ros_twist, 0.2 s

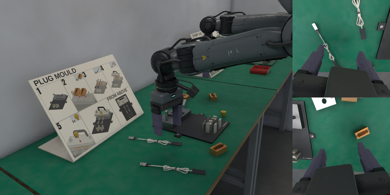R 294 -226 162, 0 0 -100, 25 -97 0, 74. L 229 225 112, 0 0 -100, -21 -98 -1, 76. Base. Camera -152 824 489, 57 -74 -36, -81 -59 -6

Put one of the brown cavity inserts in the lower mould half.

right_twist: {linear: {x: -0.059, y: -0.081, z: -0.001}, angular: {x: 0.01, y: 0.00, z: 0.04}}
right_gripper: {position: 0.074}
left_twist: {linear: {x: -0.177, y: -0.144, z: -0.076}, angular: {x: 0.02, y: 0.00, z: -0.20}}
left_gripper: {position: 0.076}
cmd_vel: {linear: {x: 0.000, y: 0.000}, angular: {z: 0.00}}
